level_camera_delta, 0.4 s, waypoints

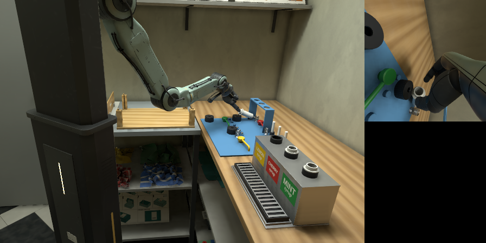R 322 449 1371, 69 73 3, -5 0 100, 27, tips 19 24 149, 20 88 150, 8 52 90, -13 48 80. Base. Camera 533, 1 37 93, 100 -3 0

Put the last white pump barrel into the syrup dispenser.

R516517501500499500499t500499500i500500500m500500501r500500500 B500500499
